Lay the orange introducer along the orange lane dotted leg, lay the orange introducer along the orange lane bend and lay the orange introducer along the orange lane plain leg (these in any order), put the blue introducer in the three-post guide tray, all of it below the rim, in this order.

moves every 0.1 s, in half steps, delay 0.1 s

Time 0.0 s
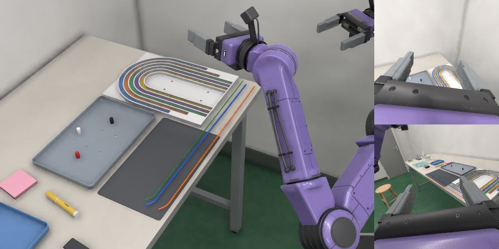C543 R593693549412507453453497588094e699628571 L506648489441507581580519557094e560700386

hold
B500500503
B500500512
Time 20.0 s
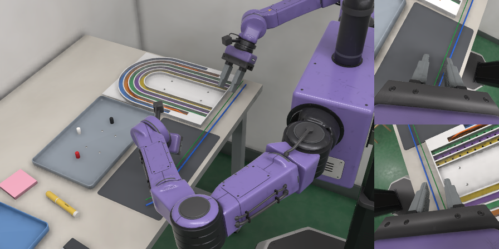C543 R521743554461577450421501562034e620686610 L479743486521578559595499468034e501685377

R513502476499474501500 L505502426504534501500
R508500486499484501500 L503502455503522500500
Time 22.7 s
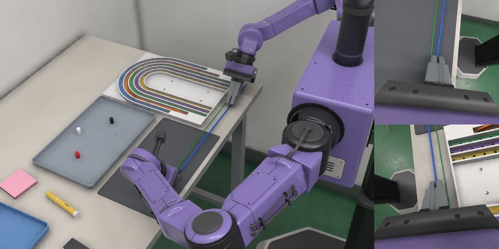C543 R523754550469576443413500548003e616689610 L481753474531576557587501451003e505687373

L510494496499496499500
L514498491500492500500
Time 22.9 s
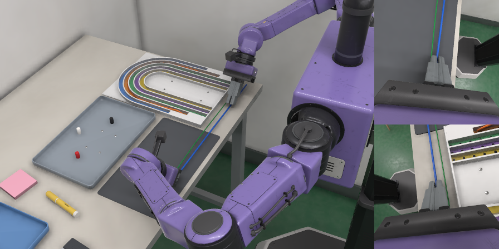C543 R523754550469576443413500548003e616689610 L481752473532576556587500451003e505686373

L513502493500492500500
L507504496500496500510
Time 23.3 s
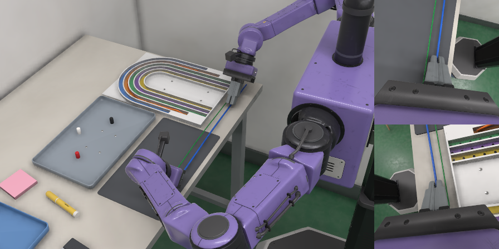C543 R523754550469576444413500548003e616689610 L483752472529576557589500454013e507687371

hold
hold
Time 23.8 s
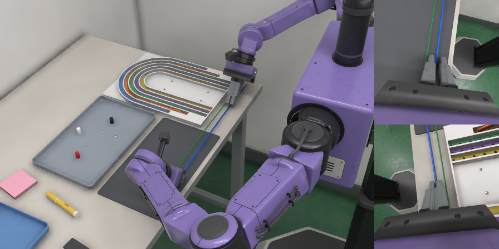C543 R523754550469576444413500548003e616689610 L483753472530576557589500454012e507687371

hold
L499502501500500500496
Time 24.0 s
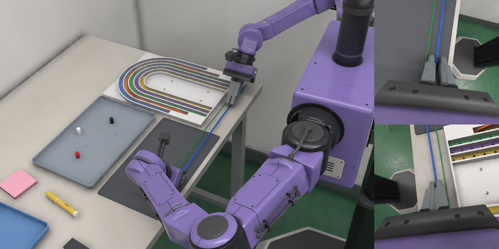C543 R523754550469576444413500548003e616689610 L483753472530576557589500454012e507687371

hold
L499502501500500500497
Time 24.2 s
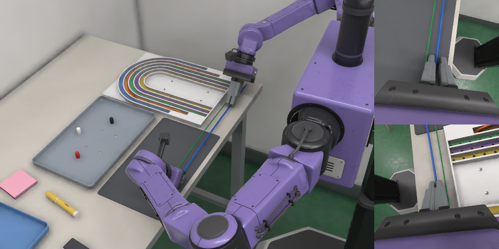C543 R523754550469576444413500548003e616689610 L483753472530576557589500454006e507687371

hold
R499498499 L499500501
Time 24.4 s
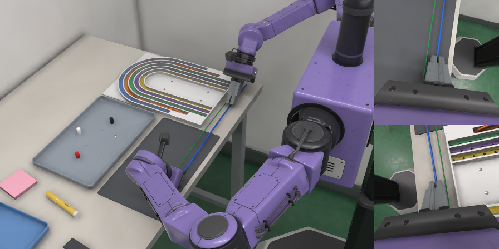C543 R523754550469576444413500548003e616689610 L483753472530576557589500454003e507687371

R499482499 L499486501
R496462499 L496466501
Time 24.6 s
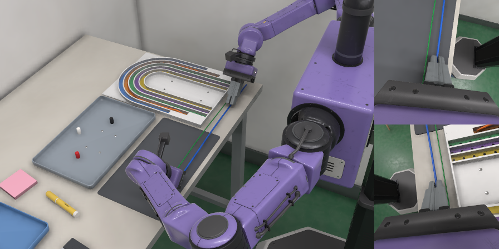C543 R523753550469576444413500548003e616689610 L483753472530576557589500454003e507687371

R483438503493502504500 L483440503507498496500
R465426504486504509500 L465428504517496491500
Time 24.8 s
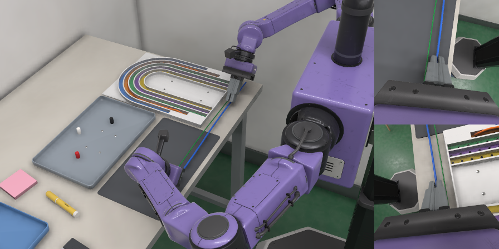C543 R522748550468576443413500549003e617688610 L482748472530576558589500454003e508686371

R442436507477510514500 L441436506525488489500
R424454506472518517500 L421456506530480487500
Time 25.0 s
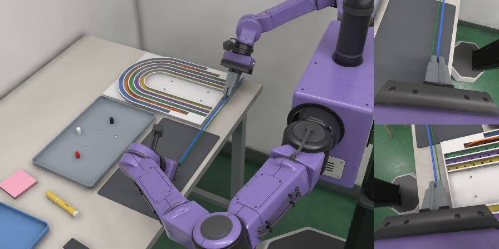C543 R518742551464571440414500551003e616687610 L478742473531571563590500456003e508685371

R412476503475528517500 L412476506525470489500
R409486500480536514500 L410488506520462489500
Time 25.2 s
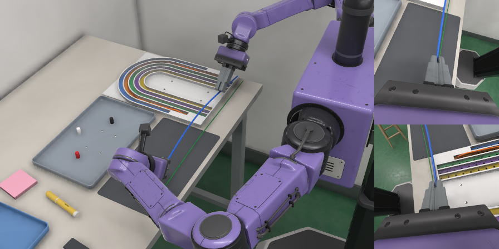C543 R511739551457564437417500557003e613688610 L470739473528564572593500463003e507685371

R414494499490542507500 L417494507510458493500
R418498500497546503500 L419498507503454497500
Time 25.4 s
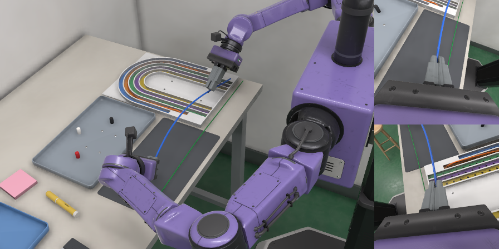C543 R503739551448560440425501566003e610689611 L463738474521560577597498475003e506686372

R424500500501546499500 L427500509496452501500
R428502499503546497500 L431502507494452503500
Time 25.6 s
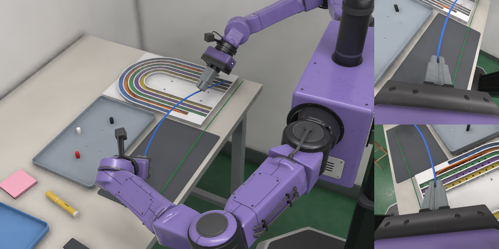C543 R496739551440561447434501575003e605688611 L456738475511561579599498488003e506686372

R426500498506544494500 L431500507493452504500
R424500498506544494500 L429502509493452504500
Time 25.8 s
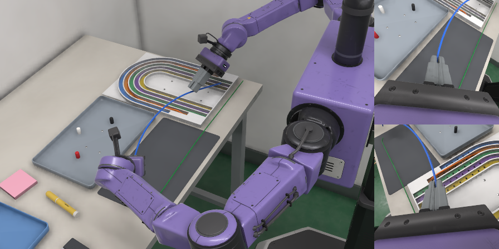C543 R490739551435562456445501583003e600687610 L450738476499562578600498502003e506685372

R418500498507546493500 L422502510492452503500
R412500498504546493500e408504476 L418502512492452500500e473498524
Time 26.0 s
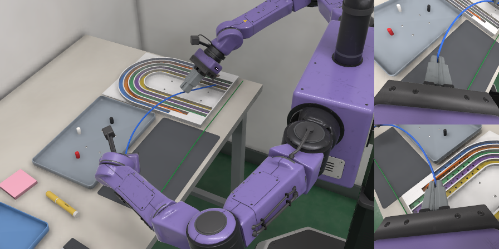C543 R483739551432565466456501590003e592686609 L444739476488564576599499516003e505685373

R404500498504548493500e399508468 L411502513490452499500e468496533
R400502496503548492500e394508460 L410502515490452499500e463494540
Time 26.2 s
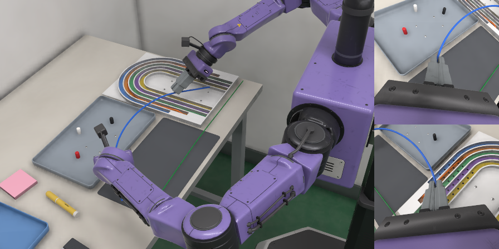C543 R475739550430567476468501595003e584687607 L437739478478566572595499530003e502685376

R398502495503548492500 L408502516490452499500
R400502493503548492500 L410504515490452496500
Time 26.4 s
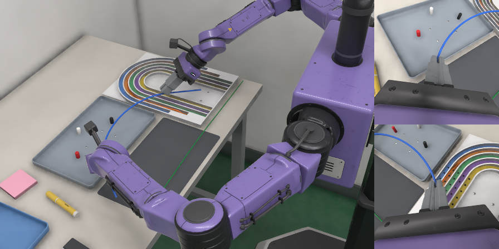C543 R466739550429569486482501598003e574687603 L429739479469568566590499543003e498684380

R407502492503548492500 L415504515492452497500
R411502491503548492500 L421502515492452497500
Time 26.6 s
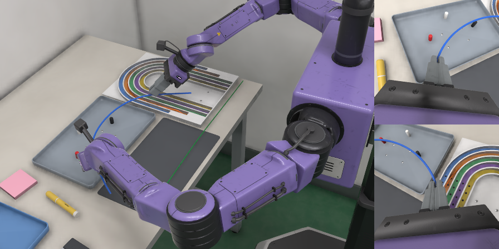C543 R457740549430571496496501600003e565686597 L421739480462571559583499555003e495682385

R418504489501548493500 L431504513492452497500
R424506489501546493500 L436506513493452496500
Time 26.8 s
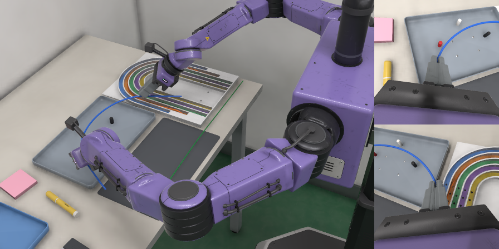C543 R450740548432573506510501600003e556686591 L415740482455573552575500566003e491681390

R431510488500546494500 L442510513493452496500
R435512486500546494500 L446510514496452496500
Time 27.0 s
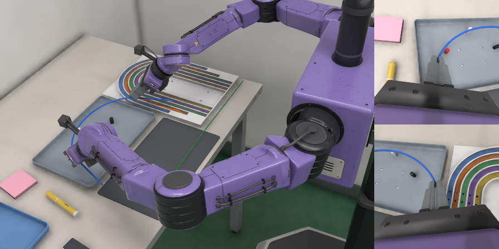C543 R444741547435575515523500597003e550686583 L409741483449574544565500576003e488680395

R446512486500542494500 L455510512496458496500
R458508489499534496500 L466508509496466496500
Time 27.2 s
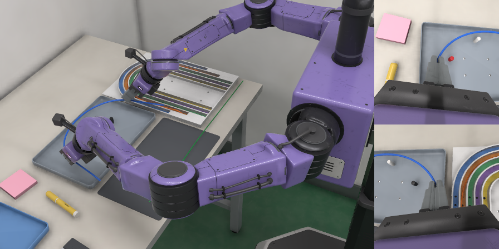C543 R438742546439576523536500593003e544686574 L405742484445576536554499584003e486680401

R475504494500522497500 L482506504497478497500
hold
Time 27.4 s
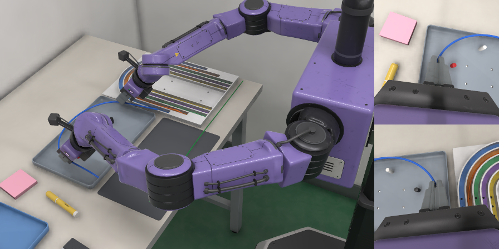C543 R435743545442577527543500590003e541687569 L403743485444577531548500588003e485679404

hold
hold
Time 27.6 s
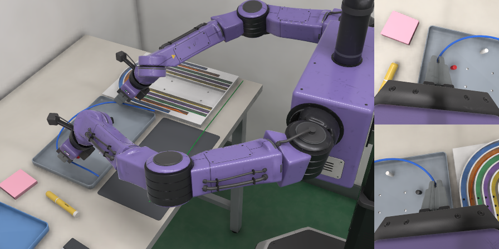C543 R435743545443577528544500590003e540687568 L403743485443577530546500589003e485679405

hold
R500510500497502494500 L500510500496498496500
R500522500494502489500 L499520499494498489500
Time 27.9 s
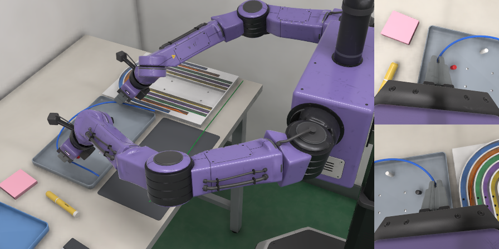C543 R435743545443577528544500590003e540687567 L403743485443577530546500589003e485679405

R496534501493500484500 L496530501491496483500
R490538504493498484500 L489534506491494483500
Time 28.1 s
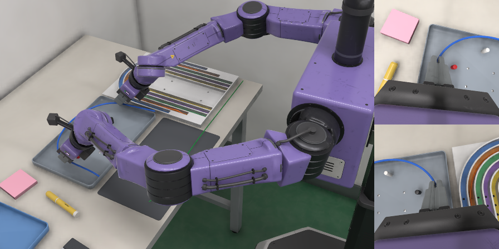C543 R435745545446580527545500589003e539688565 L403745485446579528546500589003e484680408

R482528510496496493500 L483528514
R477518514500496500500 L479518518499494499500
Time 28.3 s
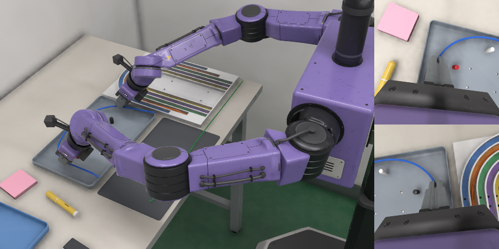C543 R434748546450583525544500590003e539690562 L402748485450583525544500590003e483681412

R482510513506498511500 L483512514507496516500
R490510507509498517500 L492512506513498530500
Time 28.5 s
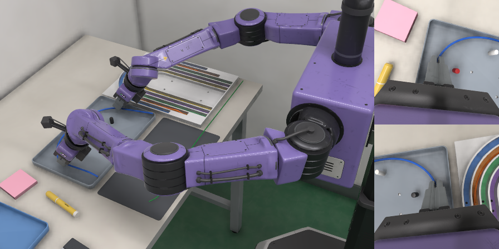C543 R432750547449583524543500590003e538691561 L400749487450583524543500590003e482682414

R499512501506488517500 L500516497516506535500
R501514499503476511500 L506514494516514530500
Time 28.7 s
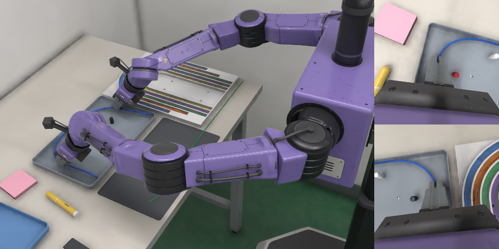C543 R431751548444579526542500591003e539692564 L399750487442577527542501591003e483683410

R504512499500466506500 L510512487510526518500
R506506494500464503500 L513506482506536508500
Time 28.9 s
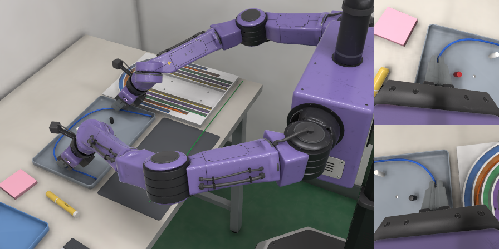C543 R431752547440577522535500594003e541693568 L400752486437570533547501588003e484685406

R507502493500464500500 L510502482501542501500
R507500490500468500500 L507502484499544496500
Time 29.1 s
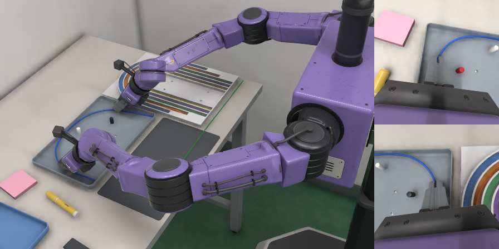C543 R432752547437576515524500597003e543693571 L401752485439568541556501583003e485684402

R506500494500478500500 L504502490496538493500
R504502499500488500500 L503502494494530492500
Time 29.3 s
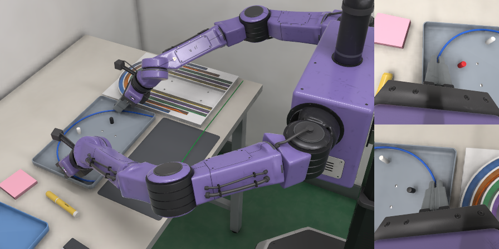C543 R432752546436577510515500599003e544694573 L401752484446569548567501575003e486684402

R503502497500494500500 L503502497496518493500
hold
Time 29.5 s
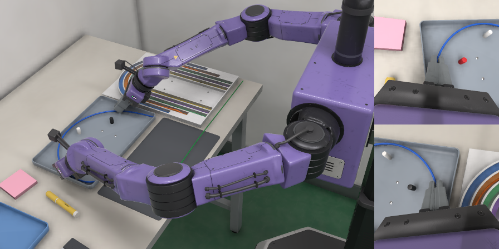C543 R433752546436577508512500599003e544694574 L401752484451571551573501569003e486685402

L501502499499504499500
hold
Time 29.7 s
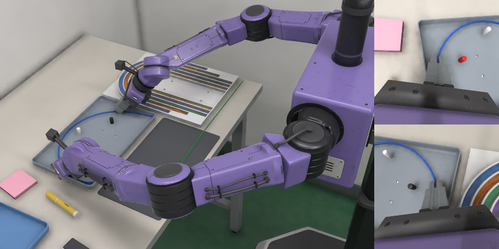C543 R433753546436576507511500599003e544694574 L401752483453572552574500567003e486685402

hold
hold
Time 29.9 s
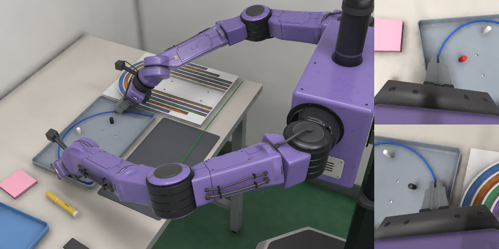C543 R433753546436576507511500599003e544694574 L401752483453572552575500567003e486685402

R501500501500500500511 L501500499500500500511
hold
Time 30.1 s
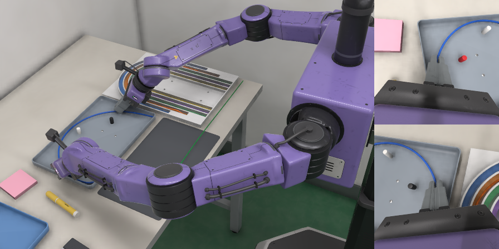C543 R433753546436576507511500599003e544694574 L401752483454572552575500567004e486685402

hold
hold
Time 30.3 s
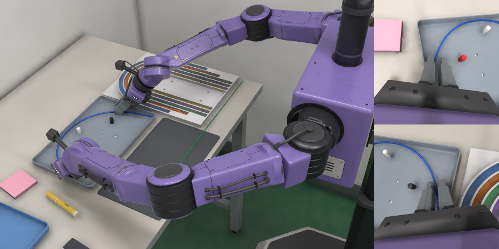C543 R433753546436576507511500599014e544694574 L401752483454572552575501566014e486685402

R499496499
R499488499 L500490500
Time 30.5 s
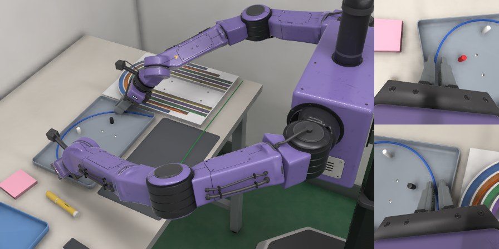C543 R433753546436576507511500599014e544694574 L401752483454572552575501566014e486685402

R499476499 L500478500499500499500
R501462499 L501460499497500497500
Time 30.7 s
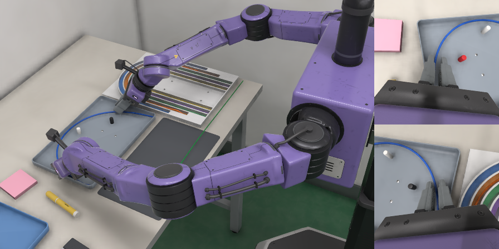C543 R433751546436577507511500599014e544693574 L401751483454572552575500566014e486685401

R508448497500500500540 L506446497496500496540
R525432489500500500540 L521430490496502496540
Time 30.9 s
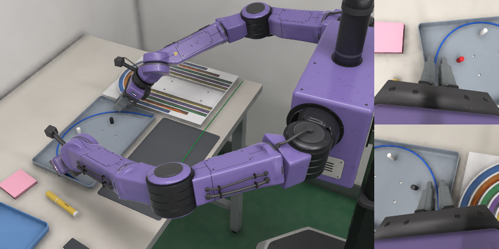C543 R433747546436576507511500599029e544691575 L401747483455573551575500567029e486682401

R544420479500500500540 L538420481494504494540
R559416471500500500540e526456542 L554416474494504494540
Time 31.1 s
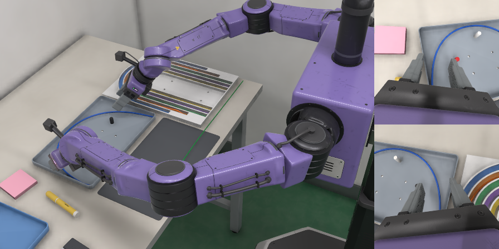C543 R436740544436576507511500599069e546687578 L404740482456575550575500566059e487679398

R566418467e527456538 L561420470496504496500
R563432470 L559432471497504497500
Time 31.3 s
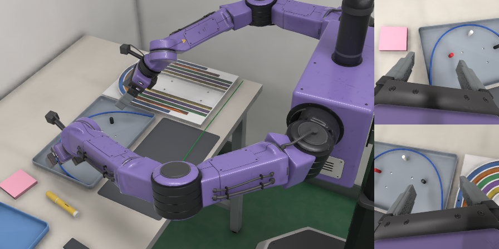C543 R442733541436576507511500599094e548683582 L409733479457576549576500565094e490676393

R554448474 L549450476e529492453
R534472483 L531470486
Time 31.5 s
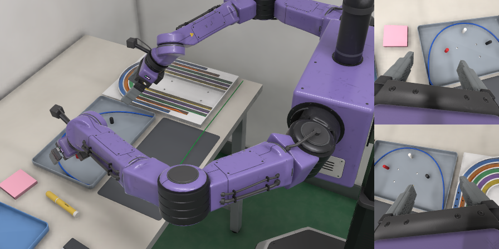C543 R447728539435576507511500599094e551680584 L414728477458576549577500564094e493674388

L514488494
R503498497
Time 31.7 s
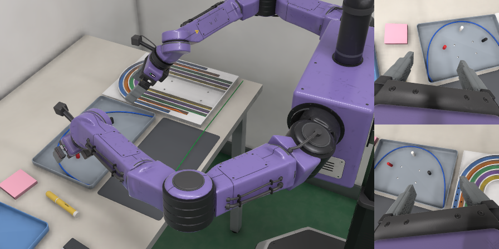C543 R449726538436576507511500599094e551679585 L416726476458576549577500564094e494674387

R500500500
hold
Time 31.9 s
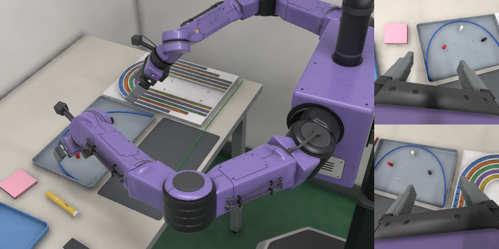C543 R449726538436576507511500599094e551679585 L416726476459576549577500564094e494674387

hold
hold
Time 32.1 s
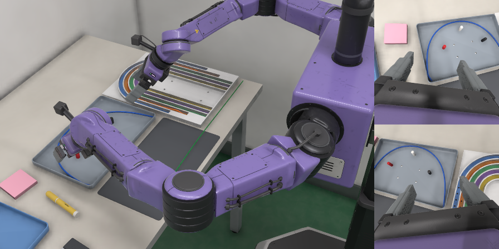C543 R449726538436576507511500599094e551679585 L416726476459576549577500564094e494674387

hold
hold
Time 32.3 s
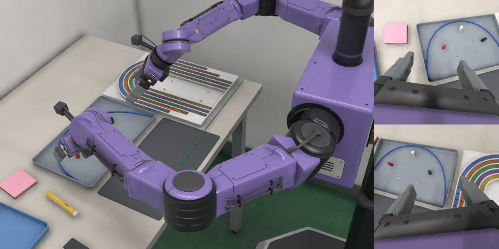C543 R449726538436576507511500599094e551679585 L416726476459576549577500564094e494674387

hold
hold
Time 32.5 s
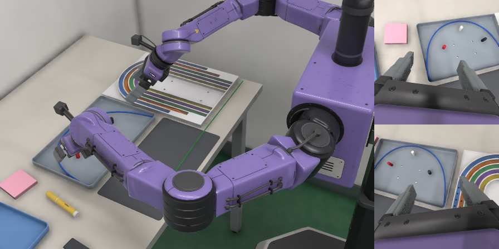C543 R449726538436576507511500599094e551679585 L416726476459576549577500564094e494674387

hold
hold
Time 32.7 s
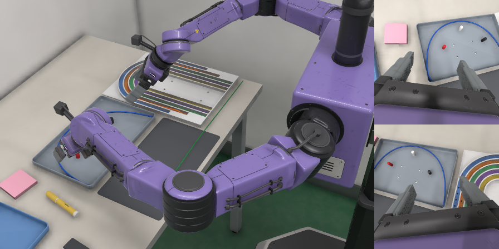C543 R449726538436576507511500599094e551679585 L416726476459576549577500564094e494674387

hold
hold
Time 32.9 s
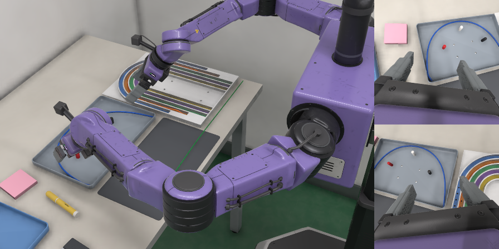C543 R449726538436576507511500599094e551679585 L416726476459576549577500564094e494674387

done
